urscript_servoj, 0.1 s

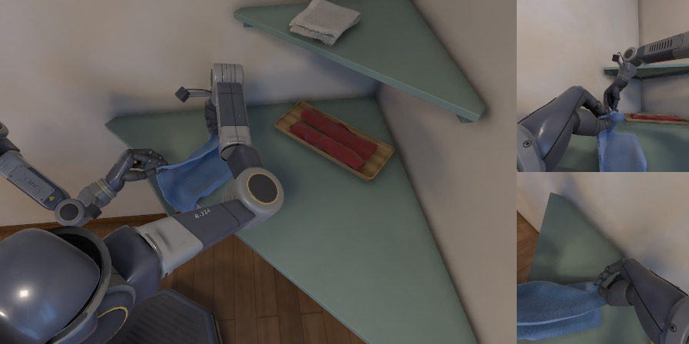R joints 15 71 -67 55 73 -73 -10, 601 -35 105, -24 -5 -97, 67 71 -21, 0, tips 15 49 122, 25 62 125, 4 40 121, -10 43 56, -22 42 51. L joints 47 56 -144 109 -69 -80 153, 425 22 123, 68 -61 -41, -65 -25 -71, 0, tips 15 -38 126, 24 -50 126, 6 -51 126, -10 -43 56, -22 -42 51. Torso joints 552. Base. Camera 99 -464 776, 51 30 -81, 45 -89 -5
servoj([0.2534, 1.2324, -1.1640, 0.9545, 1.2672, -1.2756, -0.1702]) # right
rq_move(255) # right
set_thumb([0.015, 0.049, 0.122]) # right
set_index([0.025, 0.062, 0.125]) # right
set_middle([0.004, 0.040, 0.121]) # right
set_ring([-0.010, 0.043, 0.056]) # right
set_little([-0.022, 0.042, 0.051]) # right
servoj([0.8136, 0.9730, -2.5109, 1.9073, -1.2115, -1.3899, 2.6745]) # left
rq_move(255) # left
set_thumb([0.015, -0.038, 0.126]) # left
set_index([0.024, -0.050, 0.126]) # left
set_middle([0.006, -0.051, 0.126]) # left
set_ring([-0.010, -0.043, 0.056]) # left
set_little([-0.022, -0.042, 0.051]) # left
set_torso([0.552])
set_base([0.000, 0.000, 0.0000])

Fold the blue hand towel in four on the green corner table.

servoj([0.2426, 1.2255, -1.1826, 0.9363, 1.2724, -1.2488, -0.1748]) # right
rq_move(254) # right
set_thumb([0.017, 0.064, 0.115]) # right
set_index([0.023, 0.051, 0.122]) # right
set_middle([0.004, 0.038, 0.120]) # right
set_ring([-0.011, 0.043, 0.055]) # right
servoj([0.8196, 0.9684, -2.5287, 1.8782, -1.2266, -1.3905, 2.7054]) # left
rq_move(253) # left
set_thumb([0.017, -0.063, 0.116]) # left
set_index([0.021, -0.039, 0.121]) # left
set_middle([0.005, -0.040, 0.120]) # left
set_ring([-0.011, -0.042, 0.056]) # left
set_little([-0.021, -0.041, 0.051]) # left
set_base([0.000, 0.000, 0.0003])
